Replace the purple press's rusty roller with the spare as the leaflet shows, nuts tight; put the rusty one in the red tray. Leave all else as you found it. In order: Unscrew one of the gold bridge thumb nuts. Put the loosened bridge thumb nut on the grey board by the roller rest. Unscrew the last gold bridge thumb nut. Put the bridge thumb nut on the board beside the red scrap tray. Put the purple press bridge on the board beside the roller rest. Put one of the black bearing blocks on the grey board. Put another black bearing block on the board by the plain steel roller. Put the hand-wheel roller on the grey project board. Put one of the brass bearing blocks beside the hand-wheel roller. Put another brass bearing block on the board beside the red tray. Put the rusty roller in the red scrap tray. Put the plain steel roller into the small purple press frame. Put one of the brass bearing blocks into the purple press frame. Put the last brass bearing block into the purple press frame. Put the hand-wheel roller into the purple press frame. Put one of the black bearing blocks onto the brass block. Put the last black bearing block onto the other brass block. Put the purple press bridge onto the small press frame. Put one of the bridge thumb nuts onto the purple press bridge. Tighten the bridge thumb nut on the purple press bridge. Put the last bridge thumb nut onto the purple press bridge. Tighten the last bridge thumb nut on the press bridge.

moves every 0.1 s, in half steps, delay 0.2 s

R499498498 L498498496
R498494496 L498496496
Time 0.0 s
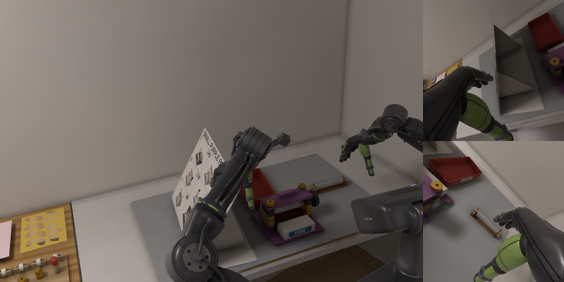C526 R605679553501600500448500585096t515488623i521606624m504606625r487607622l472604602e677670507 L506658490500600499552499415096t515512623i521394624m504394625r487393622l472396602e479641411

R498486496e500488500 L499488498e500488500
R498474496e502476499 L501476497e500476500
R501464497e502466499 L501466497e500466500
R501456497e500462500 L498458496e500462500
R499448498e496456502 L498448496e503456501
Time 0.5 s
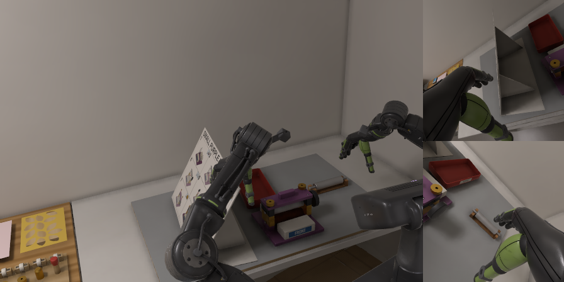C526 R605676553501600500448500585096t515488623i521606624m504606625r487607622l472604602e677668507 L506655490500600499552499415096t515512623i521394624m504394625r487393622l472396602e479638411

R498448496e496454502 L500446496e503456501
R498452496e498458501 L500452496e501458502
R498456496e500460500 L498458496e500460500
R498458496e500460500 L499460498e500460500
R500460496e502460499 L498460496e499460498
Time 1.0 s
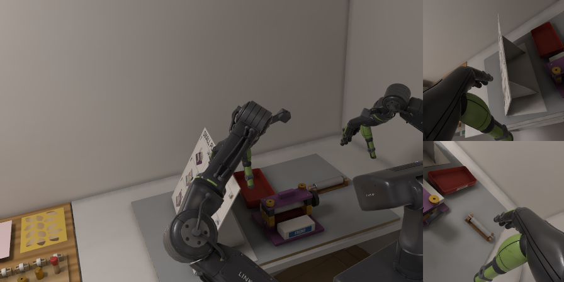C526 R605663553501600500448500585096t515488623i521606624m504606625r487607622l472604602e677656508 L506642490500600499552499415096t515512623i521394624m504394625r487393622l472396602e480627412

R501458497e502460499 L498458496e499460498
R501454497e500460500 L500456496e500460500
R498456496e500460500 L500458496e500460500
R498460496e500460500 L498460496e500460500
R498458496e500460500 L498458496e500460500
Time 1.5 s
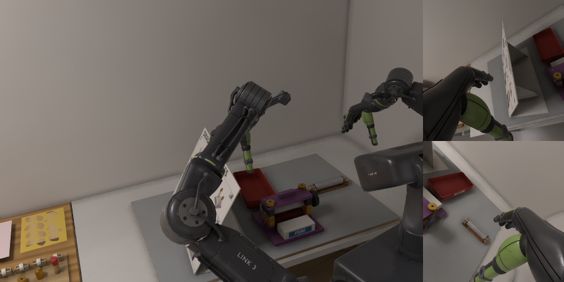C526 R605651553501600500448500585096t515488623i521606624m504606625r487607622l472604602e677645507 L506630490500600499552499415096t515512623i521394624m504394625r487393622l472396602e480616411

R498456496e500460500 L498456496e500460500
R500458496e500460500 L501458497e500460500
R501458497e500460500 L501458497e500460500
R499458498e500460500 L500460496e498460501
R498456496e498460501 L498458496e498460501
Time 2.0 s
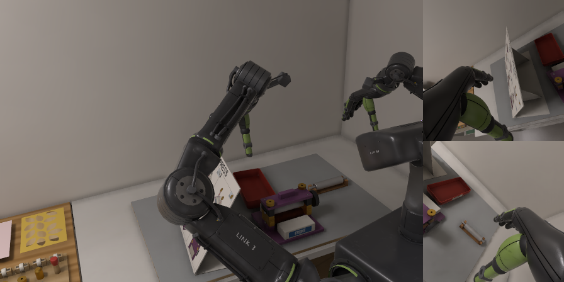C526 R605640553501600500448501585096t515488623i521606624m504606625r487607622l472604602e677634507 L506619490500600499552499415096t515512623i521394624m504394625r487393622l472396602e480604411

R498456496e500460500 L498458496e498460501
R498462496e502462499 L498464496e497462499
R500472496e505468497 L498474496e495468498
R500484496e504482498 L500484496e497480499
hold
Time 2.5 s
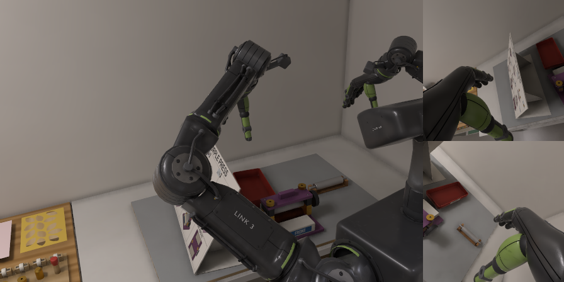C526 R605630553501600500448500585096t515488623i521606624m504606625r487607622l472604602e677622507 L505609490500600499552499415096t515512623i521394624m504394625r487393622l472396602e480593411

hold
hold
hold
hold
B502503501
B508512503
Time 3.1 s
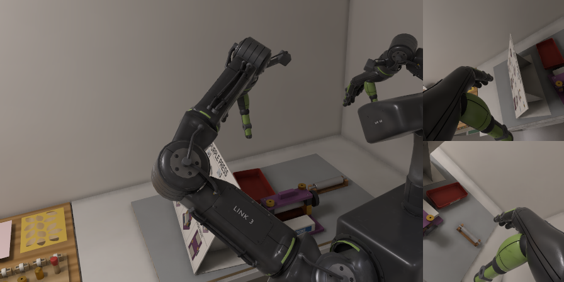C526 R605629553501600500448500585096t515488623i521606624m504606625r487607622l472604602e677620507 L506608490500600499552499415096t515512623i521394624m504394625r487393622l472396602e479591411

B517524507
B525535510
B529542512
B530544512
B528540511
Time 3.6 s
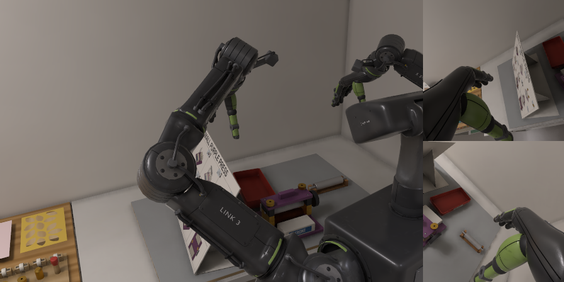C526 R593629554500600500446500584096t515488623i521606624m504606625r487607622l472604602e664620510 L494607489499600499554500416096t515512623i521394624m504394625r487393622l472396602e467591409

B522531509
B512518505
hold
hold
hold
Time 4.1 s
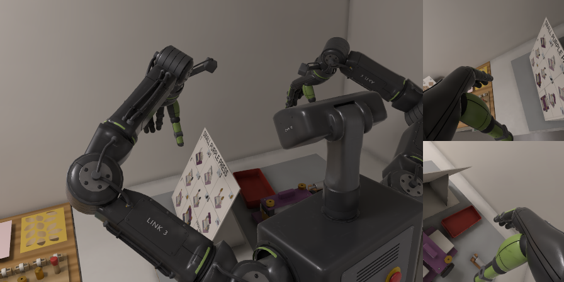C526 R561629555502600500443501582096t515488623i521606624m504606625r487607622l472604602e638620513 L464609487501600499557499418096t515512623i521394624m504394625r487393622l472396602e445591406

hold
hold
hold
hold
hold
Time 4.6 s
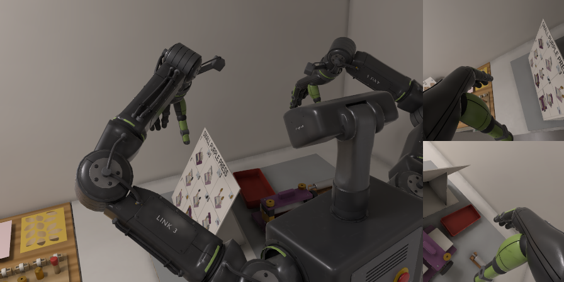C526 R564629555500600500443500582096t515488623i521606624m504606625r487607622l472604602e638620513 L468608487500600499557499418096t515512623i521394624m504394625r487393622l472396602e445591406

hold
hold
hold
Ri498500500m500487500r500495501
Ri496500500m500461491r500472499l501485506
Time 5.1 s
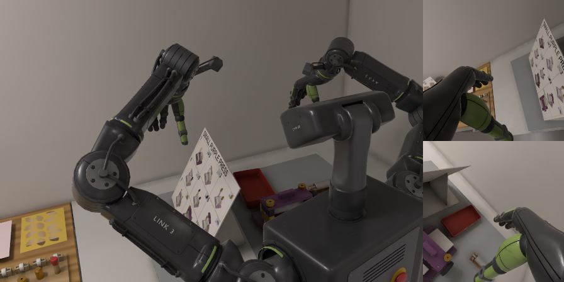C526 R564629555501600500443500582096t515488623i521606624m504606625r487607622l472604602e638620513 L468608487500600499557500418096t515512623i521394624m504394625r487393622l472396602e445591406

Ri495500500m501443468r501440477l505454502
Rm502453454r502441452l507437478
Ri498500500m502477460r505466447l506452454
Rr503492467l504481457
Rm501499492r500499492l500500479
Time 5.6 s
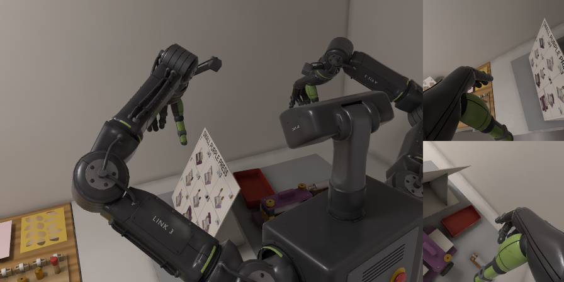C526 R563629555501600500443501582074t515488623i516605624m505549596r488548600l474558604e638620513 L467608487500600499557499418096t515512623i521394624m504394625r487393622l472396602e445591406

Rr500500498l501500496
R498506496t500509501i500491501m500500499r499500498l501500497
R498526492500504500500t500512501i500489501
R499550487500510500500t500514501i500487501
R498572486500512500500t500512500i500487500
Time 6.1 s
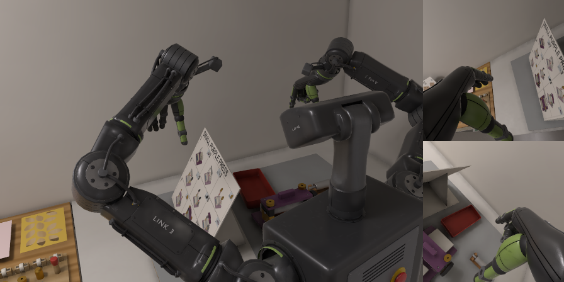C526 R563630555501600500443500582068t515490624i516603625m507543574r490540568l479538562e638620513 L467608487500600499557499418096t515512623i521394624m504394625r487393622l472396602e445591406

R497584484500514500500t500513500i500486500
R497590484501514502500t500513500i500488500
R496590482501514502500t500512500i500489500
R496590482500516500500t500503500i500495500
R497588484500514500500t500502500i500496500
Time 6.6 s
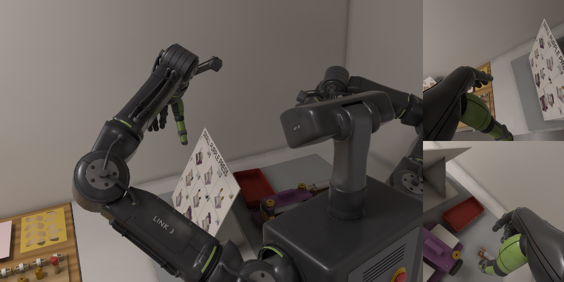C526 R563650552500600500453500588036t515511624i516581625m506544574r490540566l479539560e643628511 L467608487500600499557499418096t515512623i521394624m504394625r487393622l472396602e445591406

R496590486500514500500t500502500
R496582486500510500500t500503500
R498564490500506500500t500506499i500493499e504506498
R500540496t500502500i499500500e504502498
R501516497501500502500
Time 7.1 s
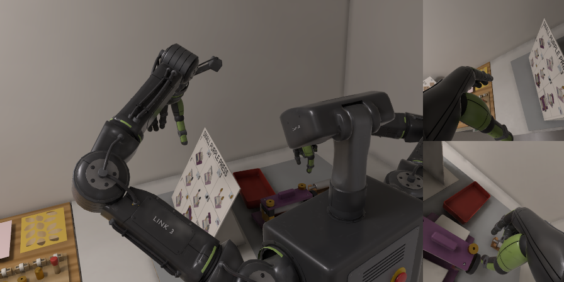C526 R562675548500600500465500594026t515517624i516574625m506544574r490540566l479539560e645634510 L467608487500600499557499418096t515512623i521394624m504394625r487393622l472396602e445591406

hold
Ri500501500
hold
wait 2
R498494496
R497494495
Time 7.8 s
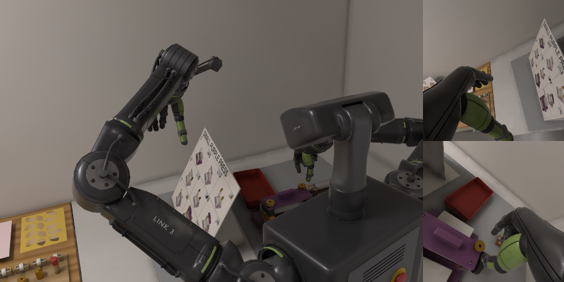C526 R562681548500600500466500594024t515519624i515574625m506544574r490540566l479539560e646635510 L467608487500600499557499418096t515512623i521394624m504394625r487393622l472396602e445591406

hold
hold
R498514496
R496534497
R496544497
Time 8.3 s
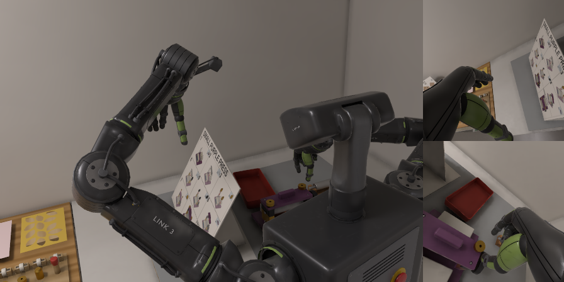C526 R562680548499600500466500594024t515519624i515574625m506544574r490540566l479539560e646635510 L467608487500600499557499418096t515512623i521394624m504394625r487393622l472396602e445591406

R496540500
R493524512
R489508525
R500498524
R511496519
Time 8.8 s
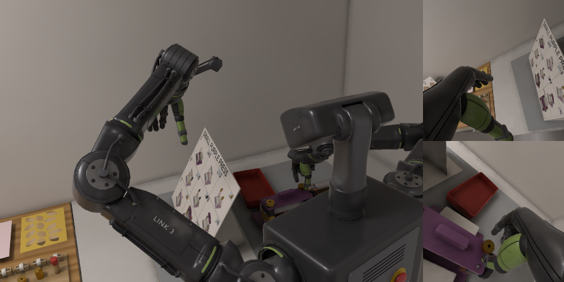C526 R560690550500600500466500594025t515519624i515574625m506544574r490540566l479539560e645637511 L467608487500600499557499418096t515512623i521394624m504394625r487393622l472396602e445591406

R512496521502500499500t500507499
R504496522t500508499
R492496521t500510499
R483496517t502511499
R477496507t504511499
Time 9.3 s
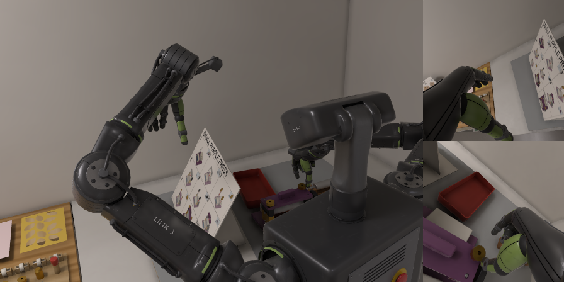C526 R562690556500600500465500594030t513514624i515574625m506544574r490540566l479539560e644637511 L467608487500600499557499418096t515512623i521394624m504394625r487393622l472396602e445591407

R471496496
R474494486t506504500
R479496479t505499501
R489496476t502497501
R498498477t501495501
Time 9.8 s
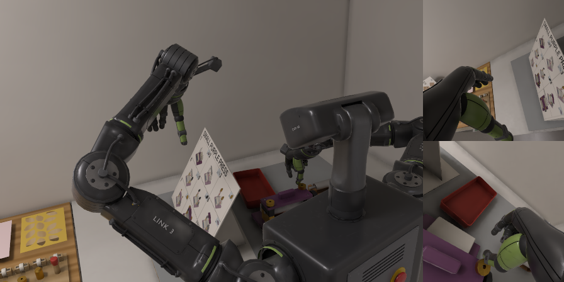C526 R556690557500600500465500594017t516526623i515574625m506544574r490540566l479539560e640637515 L467608487500600499557499418096t515512623i521394624m504394625r487393622l472396602e445591406

R508496479t499494501
R515498480t498492501
R521498488t496491501
R527498496t494489501
R529498504t491489501
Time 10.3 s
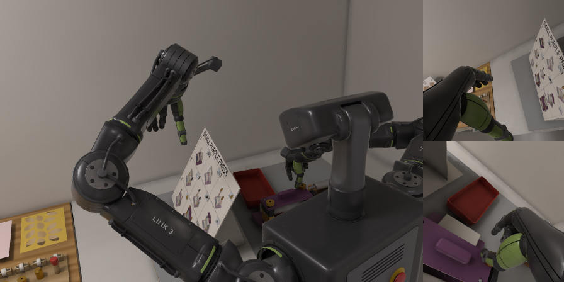C526 R556690552500600500465499594018t521526624i515574625m506544574r490540566l479539560e641637514 L467608487500600499557499418096t515512623i521394624m504394625r487393622l472396602e445591406

R528500513t488492500
R519500522t488498500
R507500525t492504499
R494498520t499505500
R484496514t503506500
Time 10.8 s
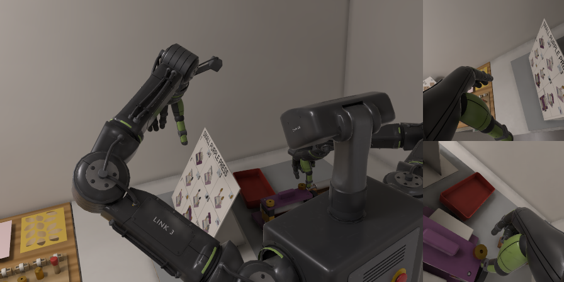C526 R562690555500600500466500594031t511512625i515574625m506544574r490540566l479539560e645637511 L468608487500600499557500418096t515512623i521394624m504394625r487393622l472396602e445591406

R478496504t505504500
R474496497t506505500e480490514
R474496488t508504500
R475496481t512503500
R478498473t514500501
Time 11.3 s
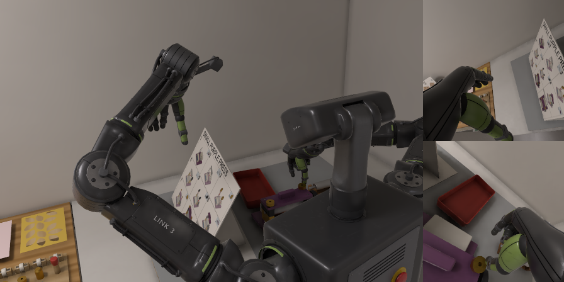C526 R558690558501600500465500594024t506519623i515574625m506544574r490540566l479539560e641636514 L468608487500600499557499418096t515512623i521394624m504394625r487393622l472396602e445591406

R489498468t513494502
R506498471t507492502
R518496481t499495501
R523498492t495498500
R523500498t494500499
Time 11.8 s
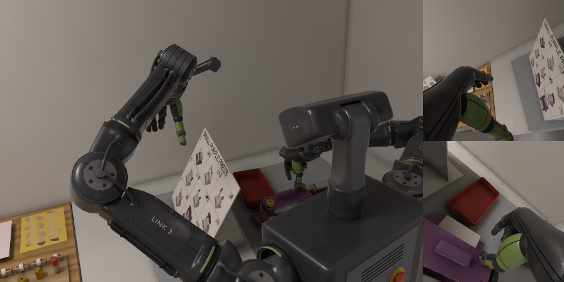C526 R556690552500600500465500594023t522520625i515574625m506544574r490540566l479539560e640636515 L467608487500600499557499418096t515512623i521394624m504394625r487393622l472396602e445591406

R525500506t492500499
R524500513t490501499
R517500523t489504499
R508498527t490508499
R496498524t494510499
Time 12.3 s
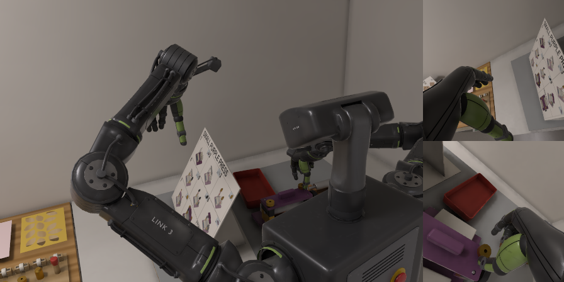C526 R561690553500600500465500594031t517512624i515574625m506544574r490540566l479539560e644637511 L467608487500600499557499418096t515512623i521394624m504394625r487393622l472396602e445591406

R483498517t499509500
R478498504t504502501
R476496496t505499501
R479496488t506497501
R480496481t508495501
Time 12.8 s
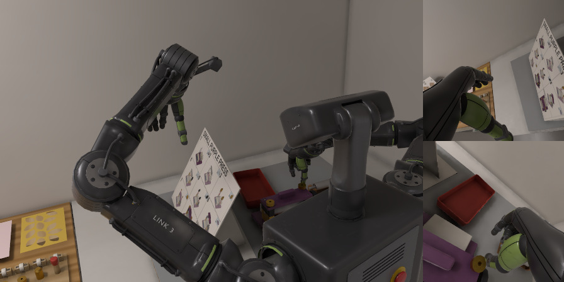C526 R559690558500600500465500594021t509523624i515574625m506544574r490540566l479539560e642636513 L467608487500600499557499418096t515512623i521394624m504394625r487393622l472396602e445591407

R484496475t508493501
R493496470t507490501
R504498471t505488501
R516498477t501487501
R523498487t498491501
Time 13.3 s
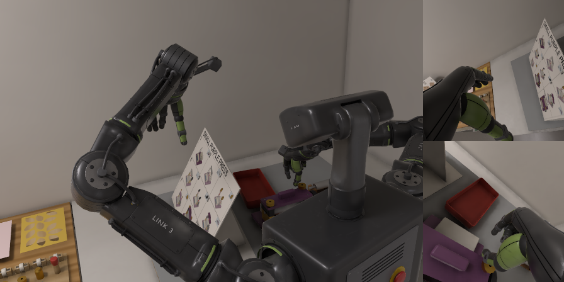C526 R555690554500600500465500594020t519524624i515574625m506544574r490540566l479539560e639636515 L467608487500600499557499418096t515512623i521394624m504394625r487393622l472396602e445591406

R525498497t497495500
R523498507t496499500
R519498513t496502500
R510498517t496505500
R502496519t497507500
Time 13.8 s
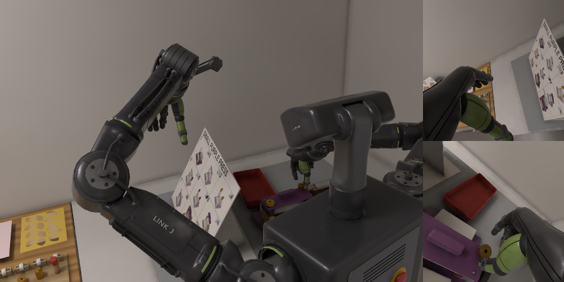C526 R561690553500600500465500594033t518511625i515574625m506544574r490540566l479539560e644637512 L467608487500600499557499418096t515512623i521394624m504394625r487393622l472396602e445591406

R493496519t497510500
R483498517t499511499
R475498507t502512499
R472496497t505510499
R473496489t507507500
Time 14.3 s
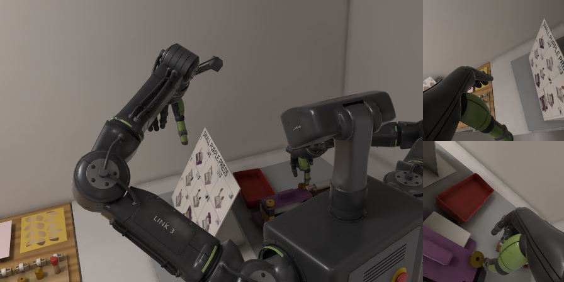C526 R560690558500600500465500594028t510516624i515574625m506544574r490540566l479539560e643637512 L468608487500600499557499418096t515512623i521394624m504394625r487393622l472396602e445591407

R475496481t508502500
R483496473t508498501e494494505
R495498471t504496501e502494499
R507498477t501493501e505494496
R516498482t498494501e514502491
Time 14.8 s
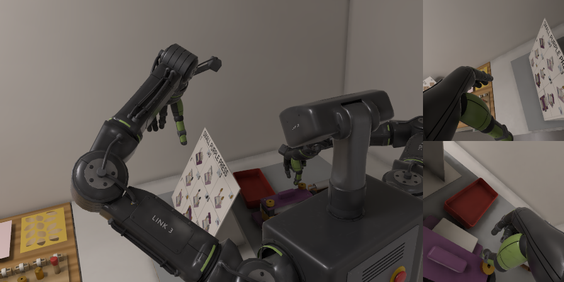C526 R555689555500600500465500594017t517527623i515574625m506544574r490540566l479539560e639636515 L467608487500600499557499418096t515512623i521394624m504394625r487393622l472396602e445591406

R522498490t496493501
R525500493t493492501
R525500484t491492501
R522500472t489494500
R514500478t492498499
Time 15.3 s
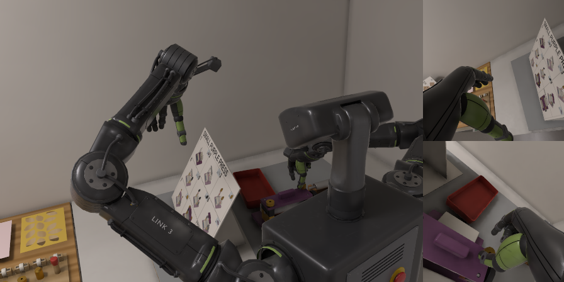C526 R558689551500600500465500594024t522519625i515574625m506544574r490540566l479539560e643636513 L467608487500600499557499418096t515512623i521394624m504394625r487393622l472396602e445591406

Rt500502499
Rt502503500
Rt503503500
hold
hold
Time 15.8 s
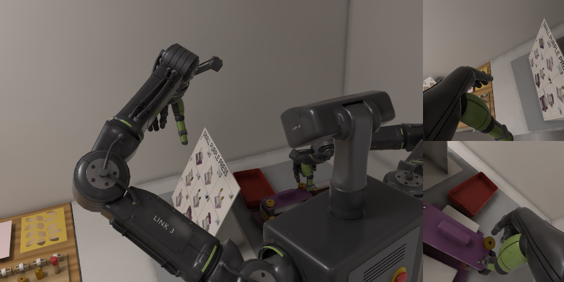C526 R561690548500600500465500594025t514518624i515574625m506544574r490540566l479539560e646637511 L467608487500600499557499418096t515512623i521394624m504394625r487393622l472396602e445591406

R495496513
R489498529
R497498528
R509498520
R512498521t500507500
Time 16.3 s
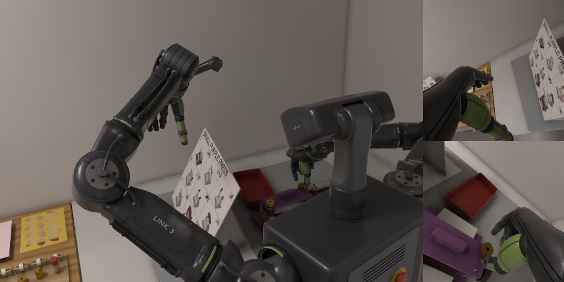C526 R560690552500600500465500594029t515515624i515574625m506544574r490540566l479539560e644637512 L467608487500600499557499418096t515512623i521394624m504394625r487393622l472396602e445591406

R504498522t499509500
R492498521t500511499
R483496517t502512499
R477494507t504511499
R471494496t505507500
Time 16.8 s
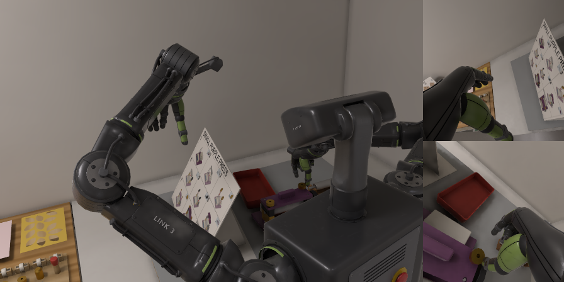C526 R561690557500600500465500594027t511516624i515574625m506544574r490540566l479539560e644637512 L468608487500600499557499418096t515512623i521394624m504394625r487393622l472396602e445591407

R474496486t506503500
R480496481t505499501
R488496479t503497501
R498498477t501495501
R507498477t499494500
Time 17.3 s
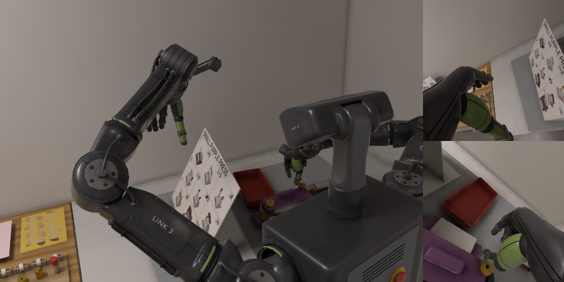C526 R555689556500600500465500594017t517526624i515574625m506544574r490540566l479539560e639636515 L467608487500600499557499418096t515512623i521394624m504394625r487393622l472396602e445591406

R515498480t498492500
R521498488t496491501
R526498494t494490501
R529500504t491490501
R529500515t488492500
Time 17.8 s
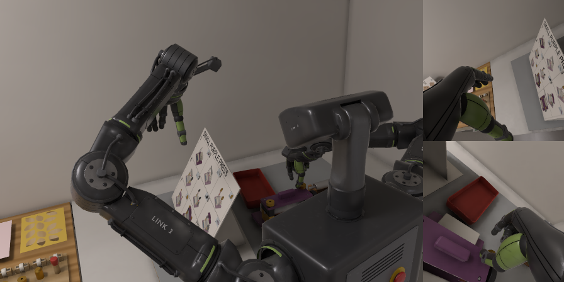C526 R557689552500600500465499594020t523523624i515574625m506544574r490540566l479539560e641637514 L467608487500600499557499418096t515512623i521394624m504394625r487393622l472396602e445591406

R522500523t488498500
R507500525t491504499
R492500521t497506500
R484498514t502506500
R479496503t505505500
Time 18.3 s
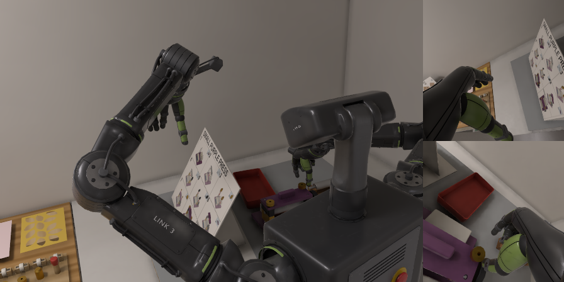C526 R562690556500600500466500594030t510514624i515574625m506544574r490540566l479539560e644637511 L468608487500600499557499418096t515512623i521394624m504394625r487393622l472396602e445591406

R476494496t506504500e482492513
R474496488t508503500e484492512
R475496481t511501501e485494509
R480496472t513498501
R490496469t511493501
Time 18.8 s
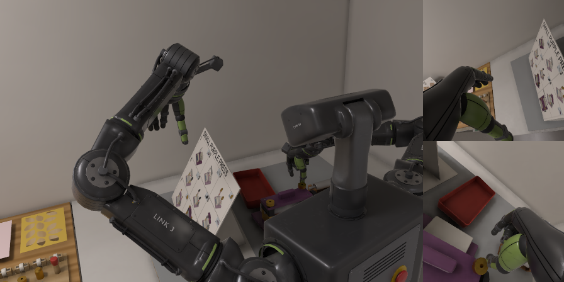C526 R557690558500600500465500594019t508525623i515574625m506544574r490540566l479539560e640636514 L468608487500600499557499418096t515512623i521394624m504394625r487393622l472396602e445590406

R505498473t506491501
R518498481t499494501
R522498490t495498500
R523498498t493500500
R523498507t492501500
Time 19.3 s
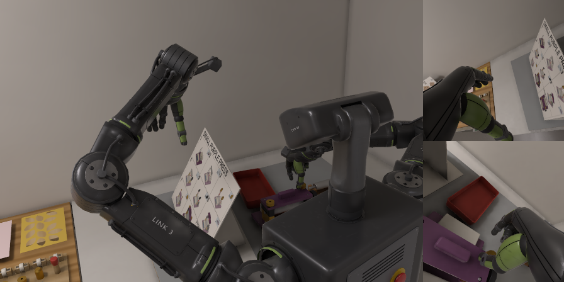C526 R557689552500600500465500594025t521518624i515574625m506544574r490540566l479539560e641636514 L467608487500600499557499418096t515512623i521394624m504394625r487393622l472396602e445591406

R523498516t491503500
R517498523t490506499
R507498525t492510499
R495496522t496511499
R483496517t500508499
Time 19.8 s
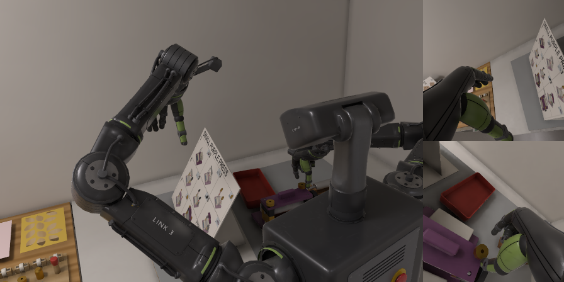C526 R562689555500600500466500594030t512513625i515574625m506544574r490540566l479539560e645637511 L467608487500600499557499418096t515512623i521394624m504394625r487393622l472396602e445591406

R478496506t503503500
R476496496t504499500
R479496488t505496501
R480498481t506495501
R485498474t507492501
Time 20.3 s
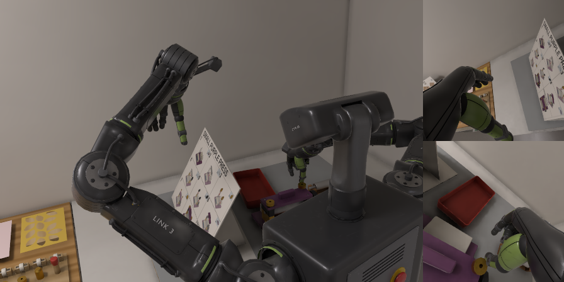C526 R558689558500600500465500594019t510525623i515574625m506544574r490540566l479539560e641636514 L467608487500600499557499418096t515512623i521394624m504394625r487393622l472396602e445591406

R495498469t506491501
R504498471t504488502
R516498477t501487502
R525500486t498490501
R527500496t496493500
